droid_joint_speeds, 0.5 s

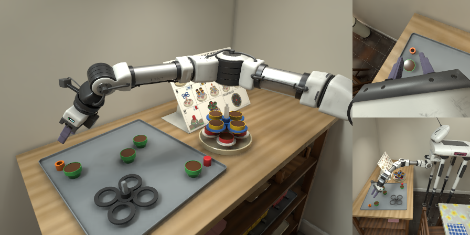R joints -5 95 -90 68 -109 59 40, 841 493 140, 49 41 -77, 64 -77 0, 42. Torso joints 633. Base. Camera 179 615 482, 69 -56 -46, -65 -76 -4

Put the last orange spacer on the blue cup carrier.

[-0.37, -0.15, -0.12, -0.60, -0.14, -0.09, 0.12, 0.62, 0.000, 0.000, 0.000, 0.000]
